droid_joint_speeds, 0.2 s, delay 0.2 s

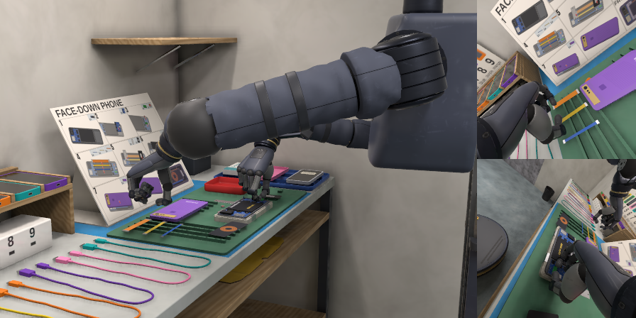R joints 8 49 -14 111 81 -77 -53, 414 -248 872, 1 2 -100, 22 98 2, 3, tips 17 33 107, 18 58 108, 7 45 63, -10 42 56, -22 42 51. L joints 74 21 -90 91 40 -69 70, 595 9 914, 0 0 -100, -99 15 0, 11, tips 18 -28 106, 18 -65 107, 6 -43 74, -10 -40 66, -21 -39 59. Torso joints 731. Base. Camera 54 1215 1291, 27 -94 -20, -96 -27 0

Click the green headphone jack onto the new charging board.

[0.00, -0.01, -0.01, -0.01, -0.01, 0.01, -0.01, 1.00, 0.000, 0.000, 0.000, 0.000, 0.000, 0.000, 0.000, 0.000, 0.000, 0.000, 0.000, 0.000, 0.000, 0.000, 0.000, 0.00, -0.01, 0.00, -0.01, 0.00, 0.00, 0.00, 0.88, 0.000, 0.000, 0.000, 0.000, 0.000, 0.000, 0.000, 0.000, 0.000, 0.000, 0.000, 0.000, 0.000, 0.000, 0.000, 0.000, 0.000, 0.000, 0.00]
